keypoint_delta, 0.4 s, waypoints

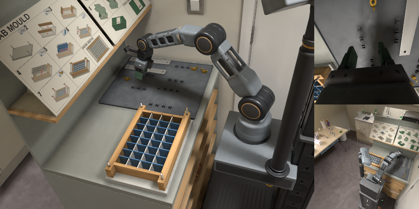R -173 871 1218, -28 95 10, 36 0 93, 56. Base. Camera 968, -7 67 74, 99 10 0

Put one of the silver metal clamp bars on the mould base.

R485543643477492510479491509
